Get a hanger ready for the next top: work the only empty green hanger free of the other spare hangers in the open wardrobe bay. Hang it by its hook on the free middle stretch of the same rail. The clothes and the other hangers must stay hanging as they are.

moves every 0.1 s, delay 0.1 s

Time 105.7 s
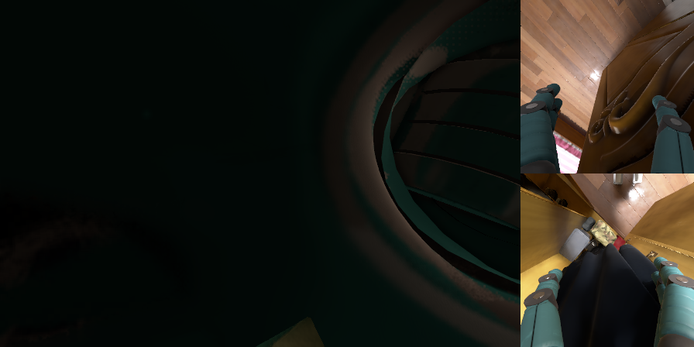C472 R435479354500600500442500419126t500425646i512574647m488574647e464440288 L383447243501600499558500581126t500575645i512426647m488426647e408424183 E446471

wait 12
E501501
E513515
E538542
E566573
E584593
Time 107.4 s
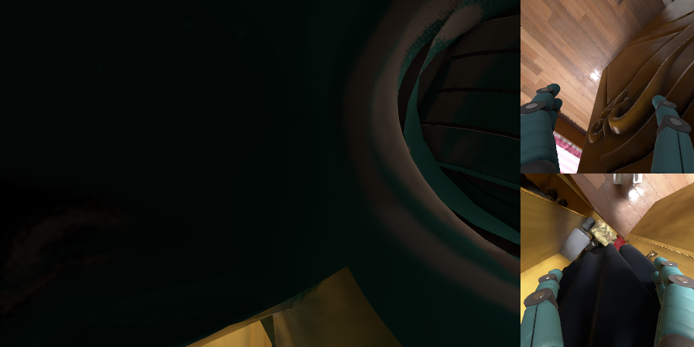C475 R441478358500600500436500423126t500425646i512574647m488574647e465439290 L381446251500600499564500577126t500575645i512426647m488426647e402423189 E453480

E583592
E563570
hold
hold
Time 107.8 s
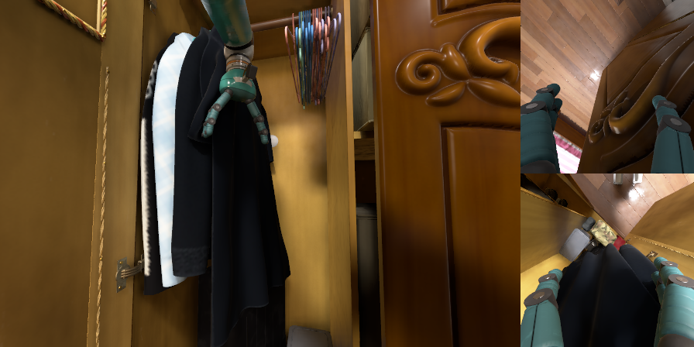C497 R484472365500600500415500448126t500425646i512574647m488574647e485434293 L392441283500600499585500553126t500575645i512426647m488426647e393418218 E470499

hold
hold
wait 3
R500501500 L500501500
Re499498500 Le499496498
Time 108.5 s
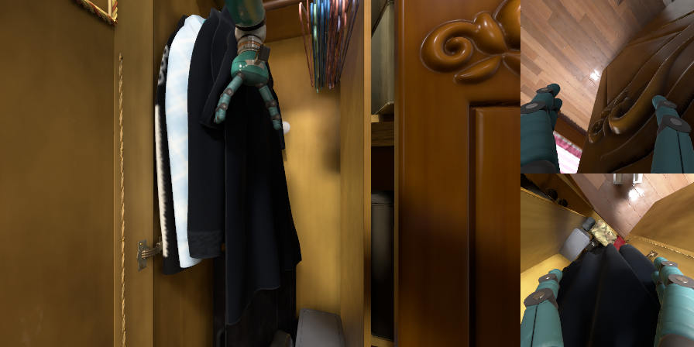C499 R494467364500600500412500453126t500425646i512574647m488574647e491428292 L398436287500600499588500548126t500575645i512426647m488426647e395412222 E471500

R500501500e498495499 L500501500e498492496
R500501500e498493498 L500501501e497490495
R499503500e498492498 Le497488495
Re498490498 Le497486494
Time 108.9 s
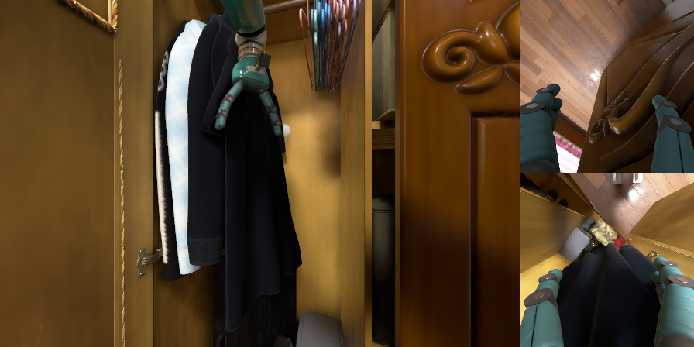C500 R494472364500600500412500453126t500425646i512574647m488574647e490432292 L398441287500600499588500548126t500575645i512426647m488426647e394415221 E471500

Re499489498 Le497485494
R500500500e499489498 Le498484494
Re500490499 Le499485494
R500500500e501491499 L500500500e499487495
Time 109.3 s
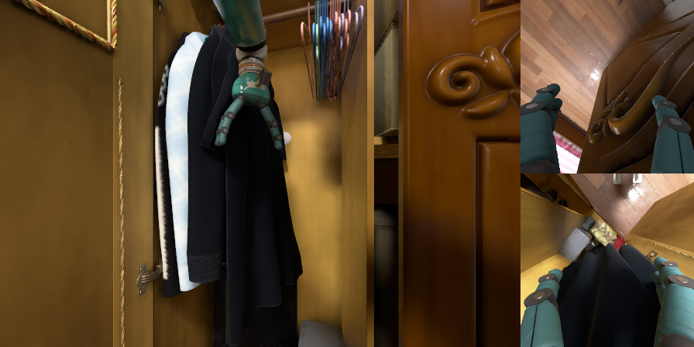C500 R493481361500600500412500452126t500425646i512574647m488574647e489435287 L397450284500600499588500548126t500575645i512426647m488426647e392416214 E471500

R500500500e501494499 L500499500e500490496
R500498500e501495499 L500498500e500493497
hold
hold
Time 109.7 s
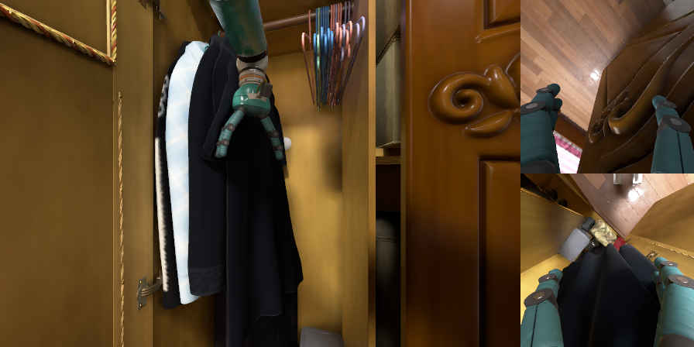C500 R496488364500600500412500452126t500425646i512574647m488574647e492440289 L400457286500600499588500548126t500575645i512426647m488426647e396420215 E471500

R500500500
hold
hold
hold
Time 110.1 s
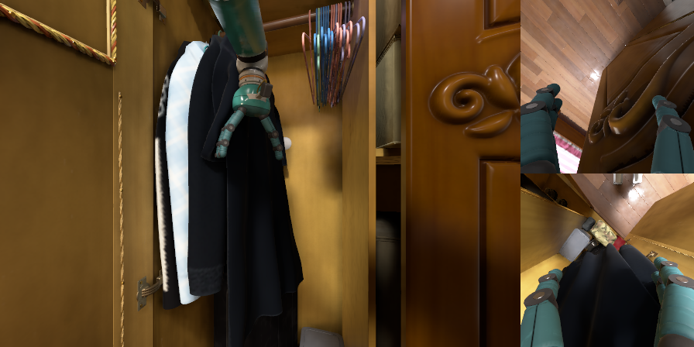C500 R496487362500600500412500453126t500425646i512574647m488574647e492438287 L400455285500600499588500548126t500575645i512426647m488426647e395418214 E471500

hold
hold
hold
hold
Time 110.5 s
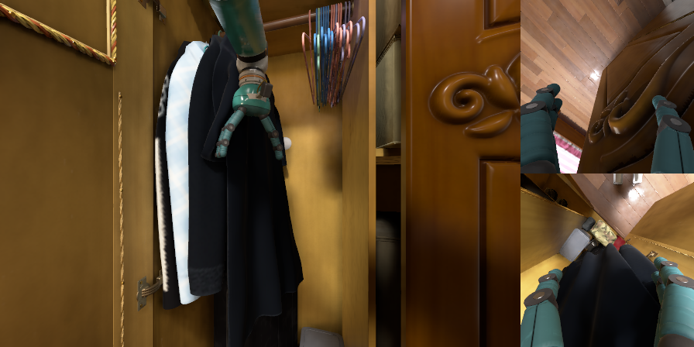C500 R496487362500600500412500453126t500425646i512574647m488574647e492438287 L400455285500600499588500548126t500575645i512426647m488426647e395418214 E471500

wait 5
E495500
E478500
E458500
E448500
E459500
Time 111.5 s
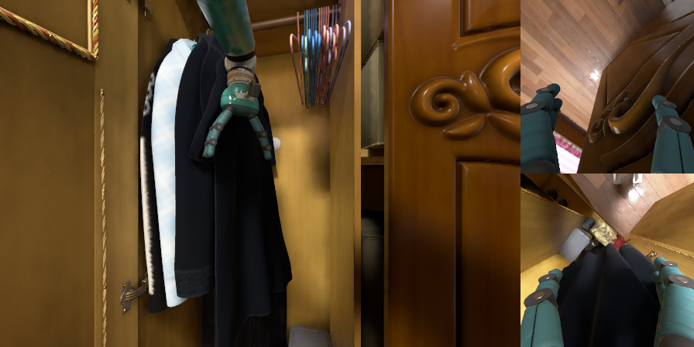C500 R490490363500600500414500448126t500425646i512574647m488574647e490441289 L398458282500600499585500552126t500575645i512426647m488426647e397421211 E465500

hold
hold
hold
hold
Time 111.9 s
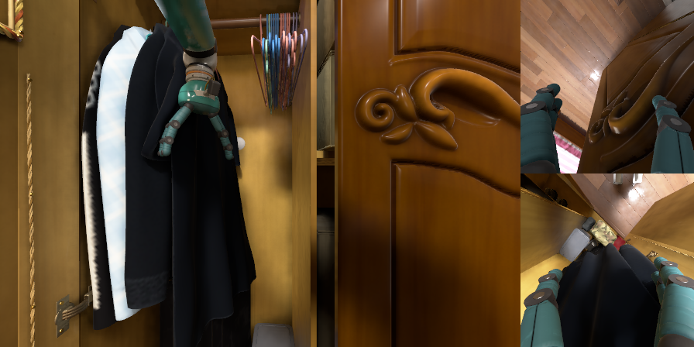C500 R467486358500600500424500435126t500425646i512574647m488574647e479438285 L390455262500600499576500565126t500575645i512426647m488426647e400418192 E459500

hold
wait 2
R505499504504492499500t500502500i500498500m500498500
R510497509508483498500t500511500i500489500m500489500
R513495514512476496500t500512500i500488500m500488500
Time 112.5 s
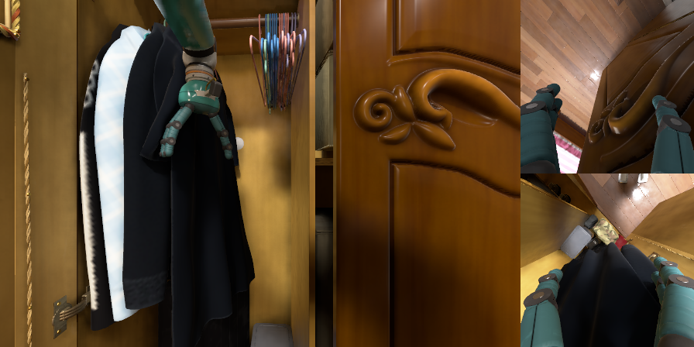C500 R469486360501600506433505426124t500429646i512570647m488570647e478438283 L390455262500600499575500566126t500575645i512426647m488426647e400418191 E459500

R515495519515472493500t500510499i500489499m500489499
R515495522516471490500t500508499i500490499m500490499
R514495523516471488500t500506500i500489500m500489500
R513495522515472485500t500506500i500488500m500488500e496503490
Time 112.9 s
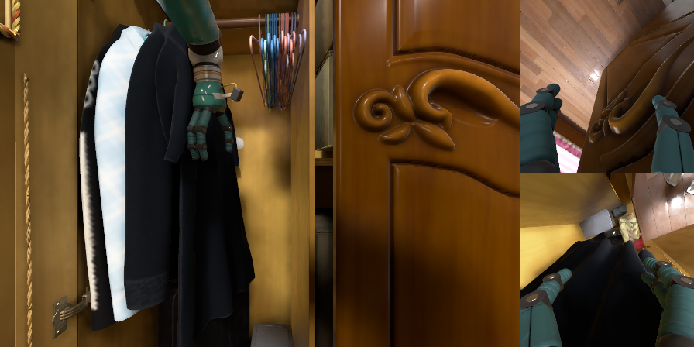C500 R475484368506596527467528410100t500440645i512557646m488557646e477438279 L390455262500600499575500566126t500575645i512426647m488426647e400418191 E459500

R513495521514473483500t500506500i500487500m500488500
R513494521514474481500t500507500i500488500m500488500
R512494521513475479500t500508500i500488500m500488500
R512495520512476477500t500509500i500488500m500488500
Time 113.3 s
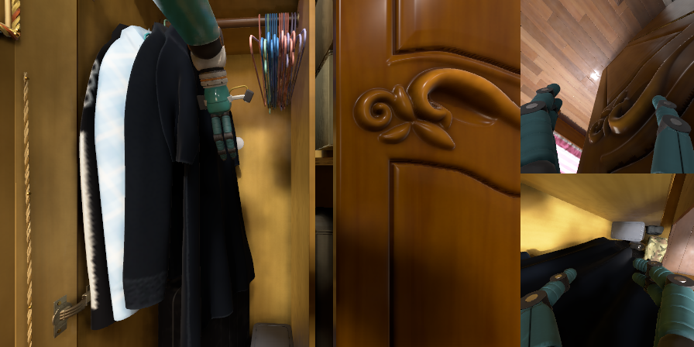C500 R482486377515583553521550416075t500449646i512541647m488541647e475447272 L390461259500600499575500566126t500575645i512426647m488426647e400424189 E459500

R512494520511477475500t500509500i500488500m500488500
R512494520511479474500t500509500i500488500m500488500
R511494520510480473500t500509500i500488500m500488500
R511494519509482471500t500512500i500488500m500488500e496512498
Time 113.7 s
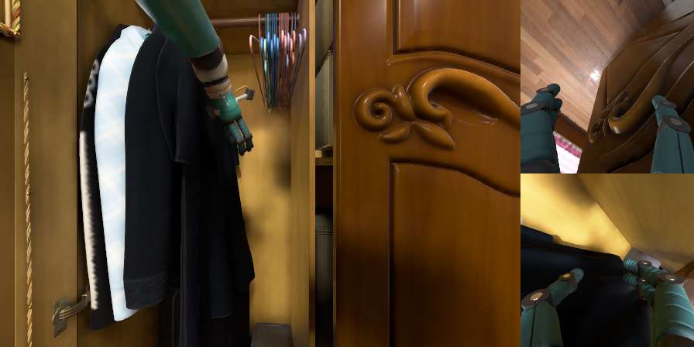C500 R487483387524565572565544438050t500459646i512527647m488527647e473452270 L390461259500600499575500566126t500575645i512426647m488426647e400424189 E459500

R511494518509484470500t500512500i500488500m500488500e496513498
R510494518509485470500t500512500i500489500m500488500e496515500
R511493518509487469500t500512500i500495500m500495500e496517501
R512490518508489468500t500512500i500495500m500495500 L500500500
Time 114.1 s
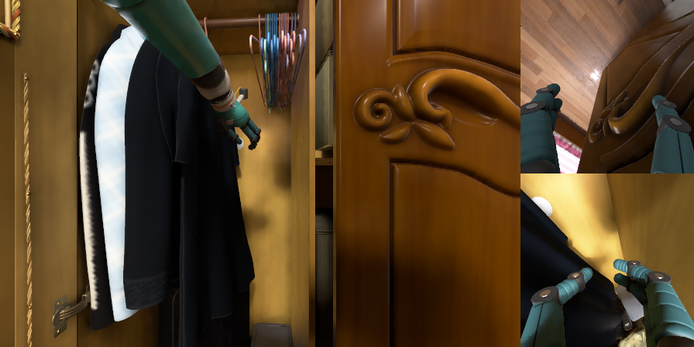C500 R493479395531541585591513461024t500474646i512515647m488514647e471458271 L390461259500600499575500566126t500575645i512426647m488426647e400424189 E459500

R511489518507490467500t500512500
R512486518508491467500t500503499i500496499m500496499
R513487517508492467500t500509496i500491497m500491497
R512487517507494466500t500502499i500499499m500499499
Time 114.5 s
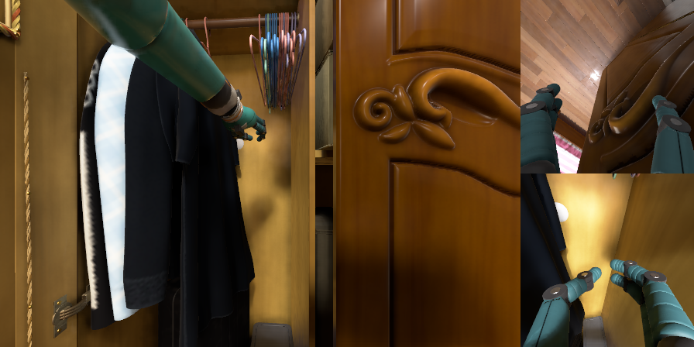C500 R498473403533515593591469473009t500484645i512510646m488510646e471466275 L390461259500600499575500566126t500575645i512426647m488426647e400424189 E459500

R512487517507496466500t500508498i500496498m500496498
R512487516507497466500t500511496i500494497m500494497
R512487515507499466500t500511496i500492497m500492497
R511487514507501466500t500495502i500504502m500504502
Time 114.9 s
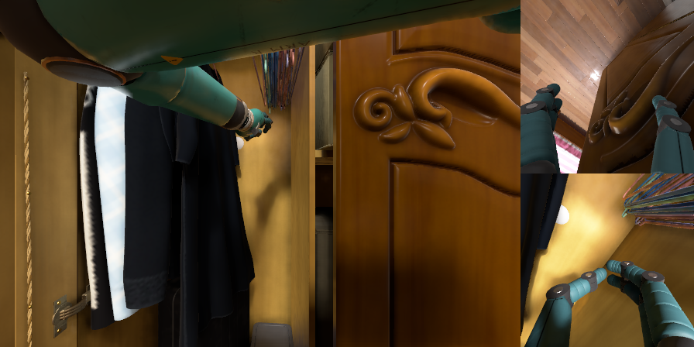C500 R503466411530489595564429471000t500494641i512504643m488504643e472481282 L390461259500600499575500566126t500575645i512426647m488426647e400424189 E459500

R510489511507502466500t500493504i500508503m500508503
R510491506508505467500t500493504
R509493500510507467500
R504496492510510468500
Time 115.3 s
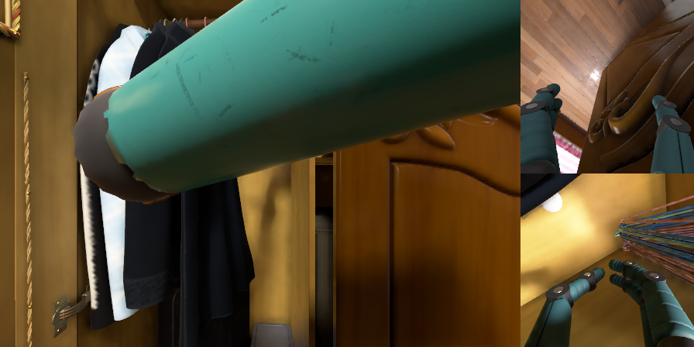C500 R507462413524464590519411460007t500487645i512511646m488511646e480506291 L390461259500600499575500566126t500575645i512426647m488426647e400424189 E459500

R500497485509513469500
R497495478508517471500
R498493473508520473500
R498493471508523475500e520527497
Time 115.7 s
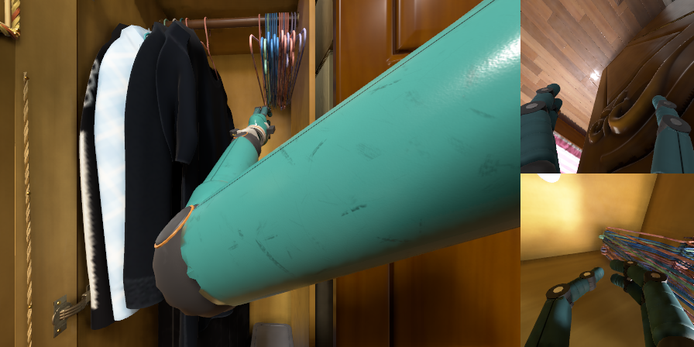C500 R506459404524444579468418452008t500487645i512512646m488512646e491526291 L390461259500600499575500566126t500575645i512426647m488426647e400424189 E459500

R497494470507525477500e516521496
R496494470507527478500e511516495
R496494469508528479500
R496495468509528480500
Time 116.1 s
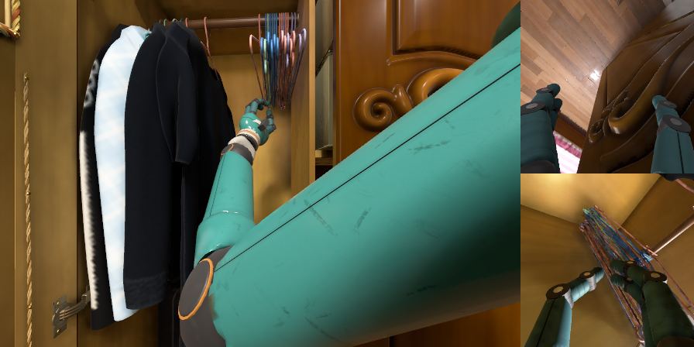C500 R505456390530427561426441466008t500487646i512512646m488512646e497533289 L390461259501600499575500566126t500575645i512426647m488426647e400424189 E459500

R496495468509528481500
R496494469509529483500 L500500500
R496492469509529485500
R497491473509525489500
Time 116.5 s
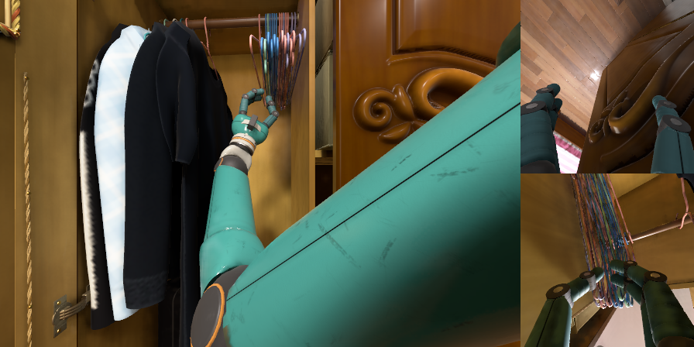C500 R503453375530412537406467498008t500487645i512512646m488512646e499536288 L390461259500600499575500566126t500575645i512426647m488426647e400424189 E459500

R498491479507520492500
R499493489504511496500
R500497497502503499500
R500500500
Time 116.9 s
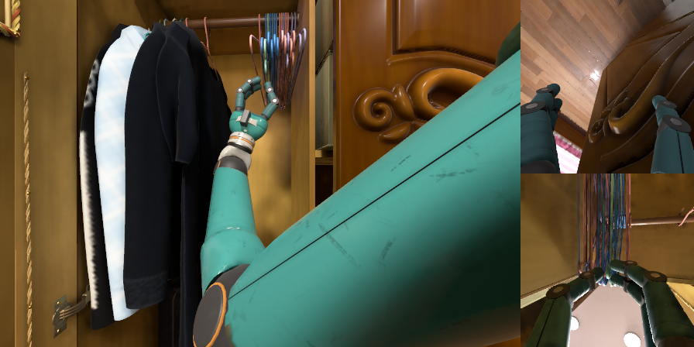C500 R502450369529408525405473514008t500487645i512512646m488512646e499536289 L390461259500600499575500566126t500575645i512426647m488426647e400424189 E459500

hold
hold
hold
R501498497495500501500
R502497493490501502500
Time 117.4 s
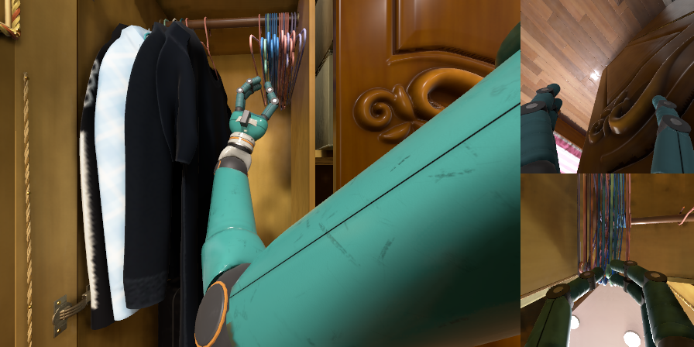C500 R502450369529408525405473514008t500487646i512512646m488512646e498536287 L390461259500600499575500566126t500575645i512426647m488426647e400424189 E459500

R502495491490501503500
R502494492491501503500
R502493495492501503500
R502492496493501503500
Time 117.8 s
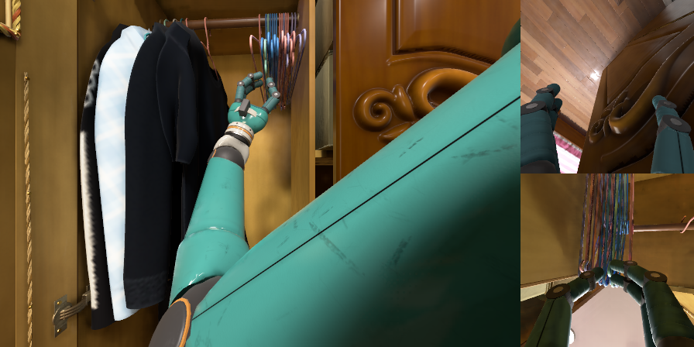C500 R503448366534414538406472520008t500487645i512512646m488512646e492534278 L390461260500600499575500566126t500575645i512426647m488426647e400424189 E459500

R502489497494501503500
R502489497495501502500
R503491498
R505493500
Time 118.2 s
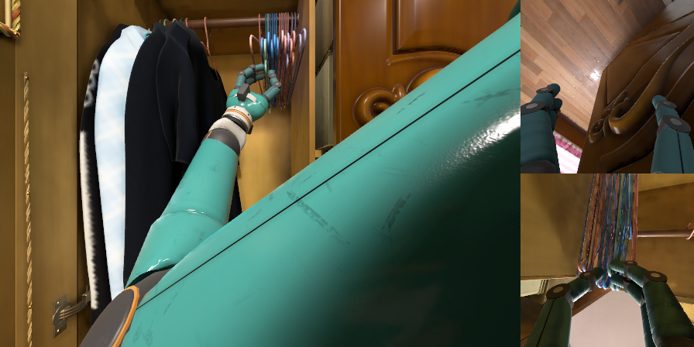C500 R504444365537418544407471523008t500487645i512512646m488512646e488530275 L390461259500600499575500566126t500575645i512426647m488426647e400424189 E459500

R504494501
R501494500
R496495500
R491497500
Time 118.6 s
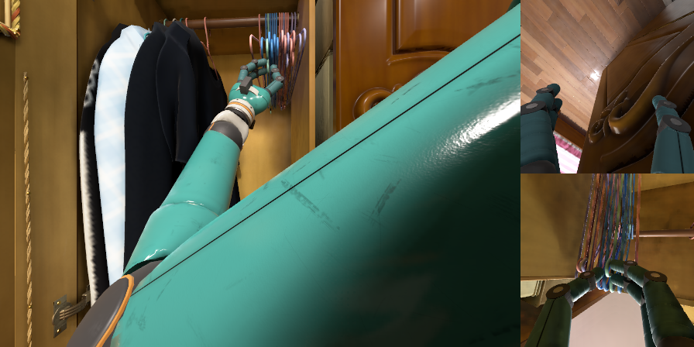C500 R505441365537419545407471523008t500487646i512512646m488512646e487528276 L390461259500600499575500566126t500575645i512426647m488426647e400424189 E459500

R489499501
R490498502
R493494503
R497491503500499499500
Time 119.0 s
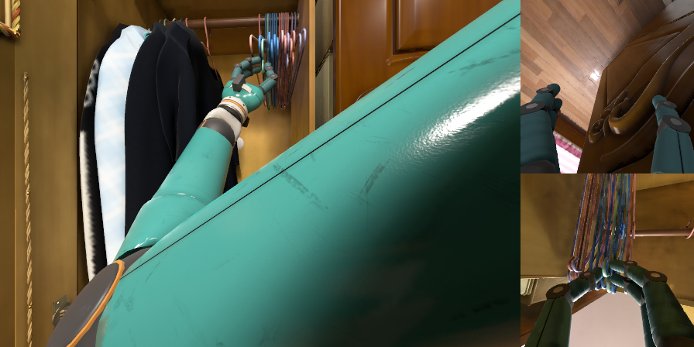C500 R501440366537419545407471523008t500487645i512512646m488512646e485526276 L390461259500600499575500566126t500575645i512426647m488426647e400424189 E459500

R500487503500499498500
R500485503500499498500
R500485503500499498500
R501485502500499498500
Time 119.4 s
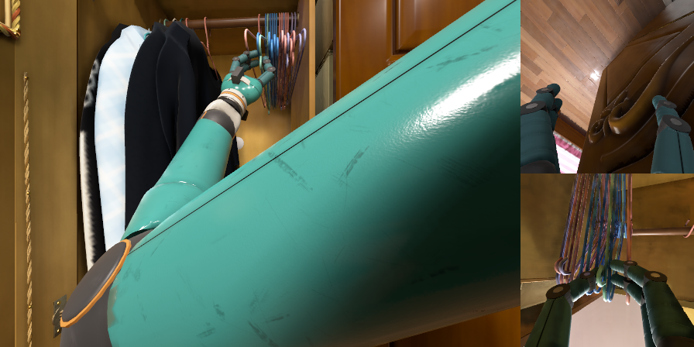C500 R500434367534418545406473522008t500487646i512512646m488512646e485524280 L390461259500600499575500566126t500575645i512426647m488426647e400424189 E459500

R502484501500499498500i500500501
R503485501
R503485501499499499500
R503485500
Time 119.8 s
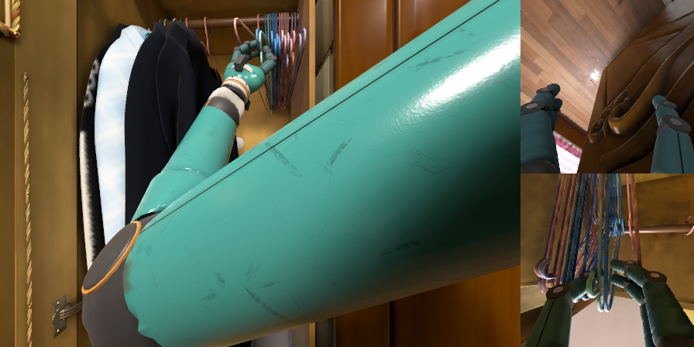C500 R501427368532417546405475521009t500486646i512512647m488512646e485522283 L390461259500600499575500566126t500575645i512426647m488426647e400424189 E459500

R502491500500500499500
R501498500
hold
R500500500
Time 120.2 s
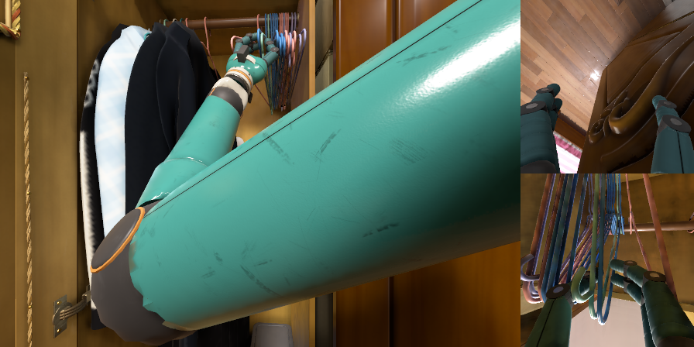C500 R502424368531417546405476521008t500486646i512512647m488512646e484521284 L390461259500600499575500566126t500575645i512426647m488426647e400424189 E459500

hold
R500501500
R500509499
R500517499500500501500
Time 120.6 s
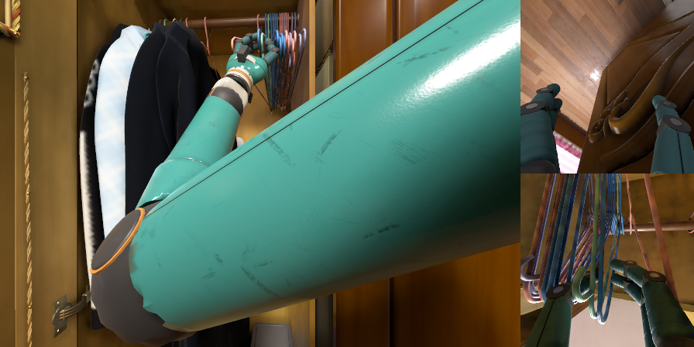C500 R502424368531417546405476521008t500486646i512512647m488512646e484521284 L390461259500600499575500566126t500575645i512426647m488426647e400424189 E459500

R501519499
R501518498500501501500
R501518498500501502500
R501517498500501502500
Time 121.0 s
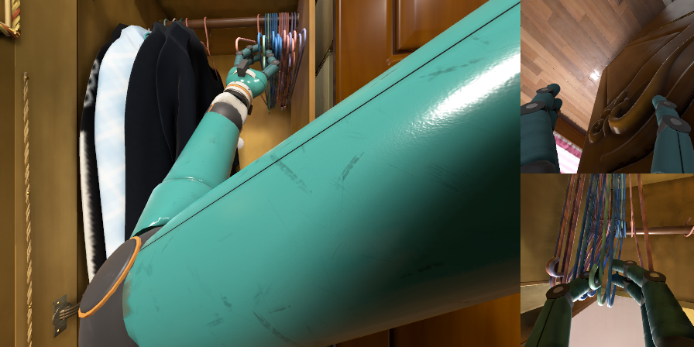C500 R502433367533417546406475521008t500486646i512512647m488512646e486525280 L390461259500600499575500566126t500575645i512426647m488426647e400424189 E459500

R501517498501501502500
R501517498501501502500
R502515498500501502500
R504511498500501502500
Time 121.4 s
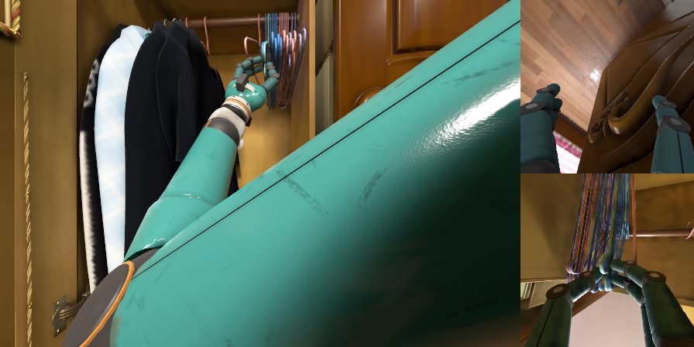C500 R503441366536418545407471523009t500486646i512512647m488512646e487528276 L390461259500600499575500566126t500575645i512426647m488426647e400424189 E459500

R506506498
R506502499
R505499500
R504497500
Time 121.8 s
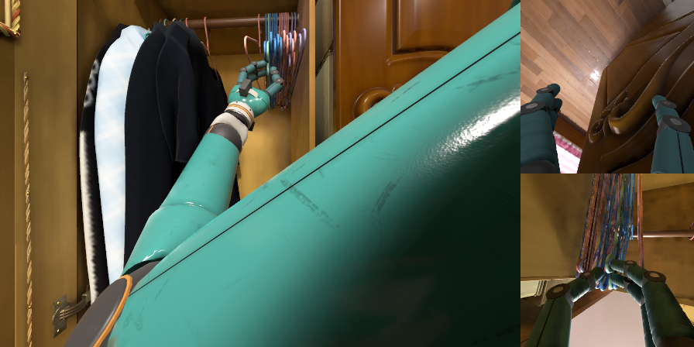C500 R505442365537419545407470523009t500486646i512512647m488512646e487529276 L390461259500600499575500566126t500575645i512426647m488426647e400424189 E459500

hold
hold
hold
R502502500500495500500
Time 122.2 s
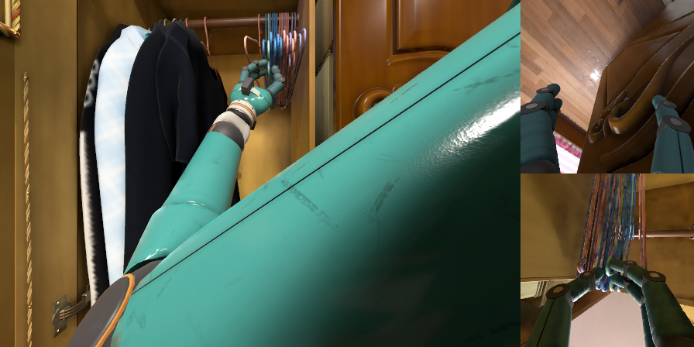C500 R506442365537419545407470523009t500486646i512512647m488512646e487529276 L390461259500600499575500566126t500575645i512426647m488426647e400424189 E459500

R504503500500489500500
R505501500500488500500
R504499500500491500500
R502496500500495500500
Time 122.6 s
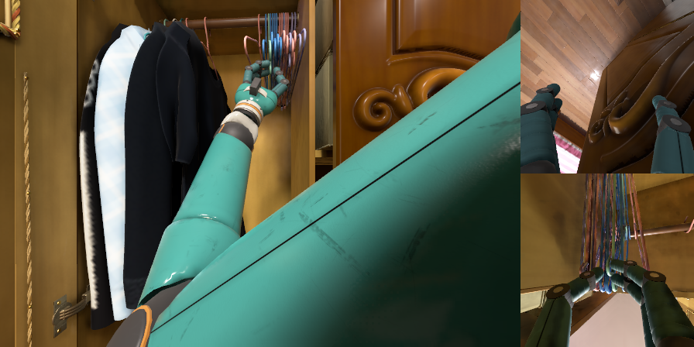C500 R508442365530419550405470509009t500486646i512512647m488512646e491534276 L390461259500600499575500566126t500575645i512426647m488426647e400424189 E459500

R499493500
R495494500500504500500
R491497501500508500500
R488499501500509500500
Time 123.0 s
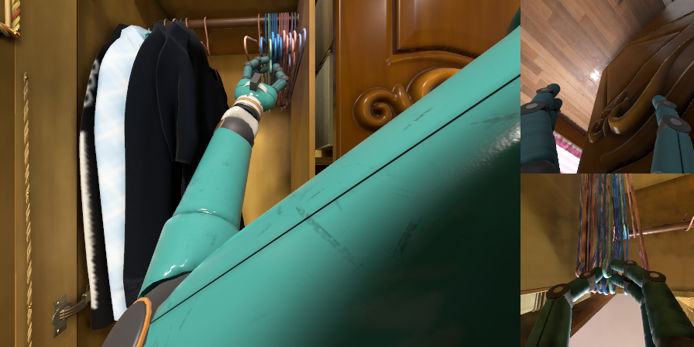C500 R506440366532419548405470513009t500486646i512512647m488512646e489531276 L390461259500600499575500566126t500575645i512426647m488426647e400424189 E459500

R487499501500508500500e492489500
R488499501500507500500e494491502
R490498502500505500500
R494495503
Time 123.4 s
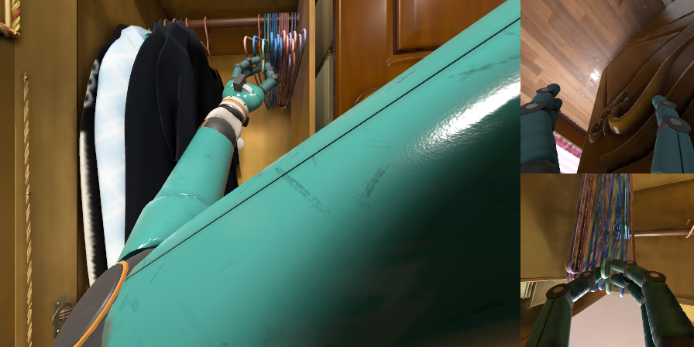C500 R501440366537419545407470522009t500486646i512512647m488512646e486527276 L390461259500600499575500566126t500575645i512426647m488426647e400424189 E459500

R498492503500500499500
R500488503500499498500
R501486503500499497500
R501486503499499498500
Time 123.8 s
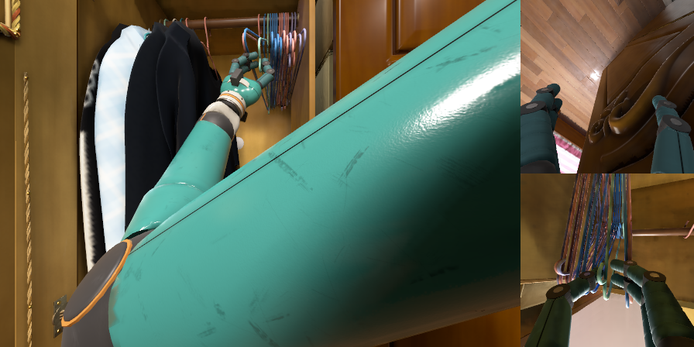C500 R500435367535418545406473522009t500486646i512512647m488512646e485525280 L390461259500600499575500566126t500575645i512426647m488426647e400424189 E459500

R501486502499499498500
R503485501500499498500
R504484501
R505484501500499499500
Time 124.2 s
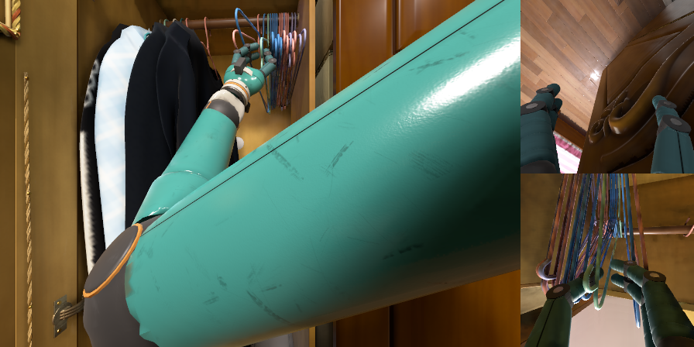C500 R501428368532417546405475521009t500486646i512512647m488512646e485522283 L390461260500600499575500566126t500575645i512426647m488426647e400424189 E459500

R505485500
R503491500
R501497500
hold
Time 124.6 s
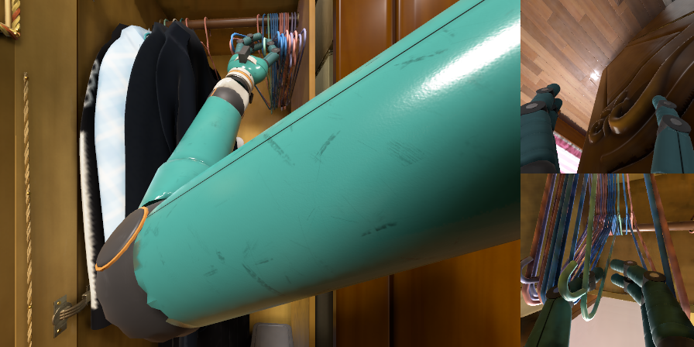C500 R503424368531417546405476520009t500486646i512512647m488512646e485521284 L390461259500600499575500566126t500575645i512426647m488426647e400424189 E459500

hold
hold
R501499498
R502498497
R505498497
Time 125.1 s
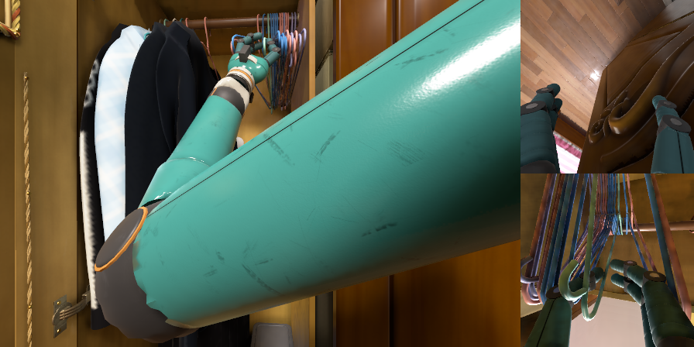C500 R503424368531417546405476520009t500486646i512512647m488512646e485521284 L390461259500600499575500566126t500575645i512426647m488426647e400424189 E459500

R508499499
R507500500
hold
hold
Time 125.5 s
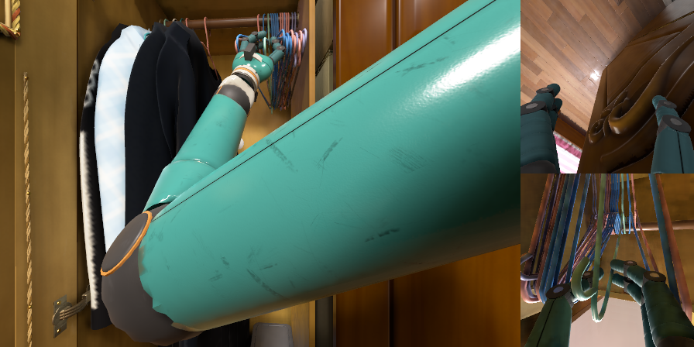C500 R505423367531417546405476520009t500486646i512512647m488512646e485522285 L390461259500600499575500566126t500575645i512426647m488426647e400424189 E459500

hold
hold
hold
R499500500t500503500i500496500m500498501
R498500500500501502500t500505500i500494499m500496500
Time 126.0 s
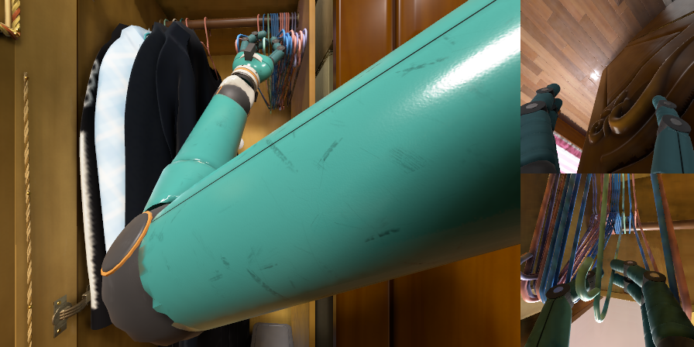C500 R505423367531417546405476520009t500486646i512512647m488512646e485522285 L390461259500600499575500566126t500575645i512426647m488426647e400424189 E459500

R498500500500502503500t500505500i500494499m500495500
R498500500500502503500t500505500i500494500m500494500
R499501500502502503500t500504500i500496500m500495500
R500501501504502504500t500503499i500499499m500498499
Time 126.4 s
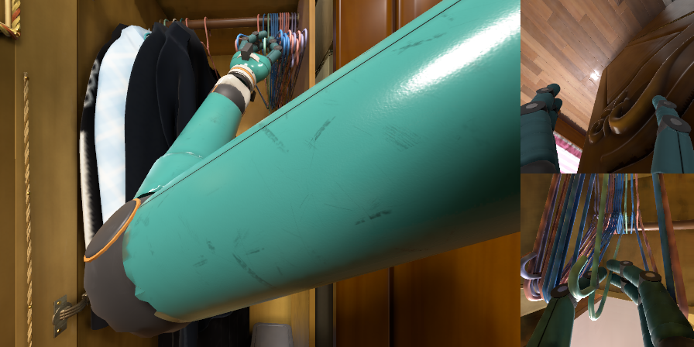C500 R505423367536418545407472523000t500492646i512506647m488507647e483519284 L390461259500600499575500566126t500575645i512426647m488426647e400424189 E459500

R500501501508502504500t500508496i500494497m500494497
R499500501511502503500t500514493i500490495m500490495
R499500502513502503500t500516492i500488495m500488495
R500501503514501503500t500514493
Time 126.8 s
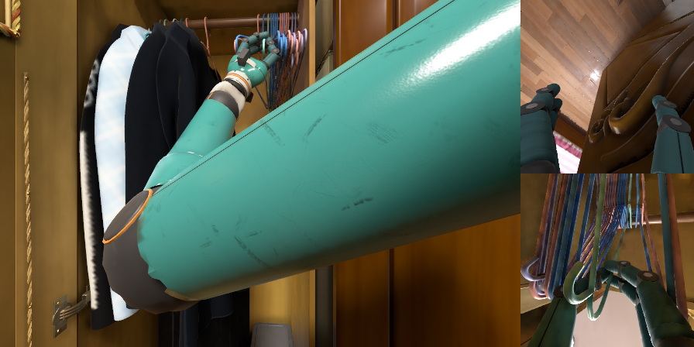C500 R505424367541415532409464521000t500497644i512503645m488503645e485518290 L390461259500600499575500566126t500575645i512426647m488426647e400424189 E459500

R500505509514501502500m500491496
R501509515512500500500
R502509517510500499500
R501507515509500499500
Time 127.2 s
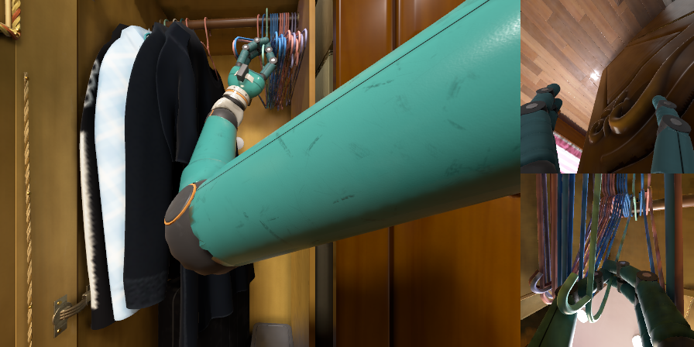C500 R505426372543411515410459514000t500498644i512502645m488503645e492517302 L390461260500600499575500566126t500575645i512426647m488426647e400424189 E459500

R501504512509500500500
R501503510507500500500
R500502506504500499500
R500500502
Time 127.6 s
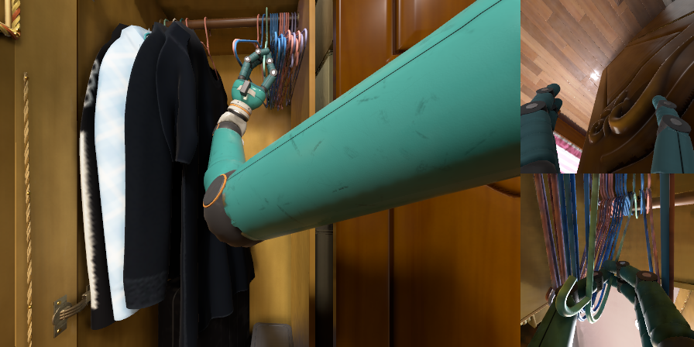C500 R505428377543410505410458510000t500498644i512502645m488503645e496514309 L390461259500600499575500566126t500575645i512426647m488426647e400424189 E459500

hold
hold
R500498501502500500500
R500496502504500500500
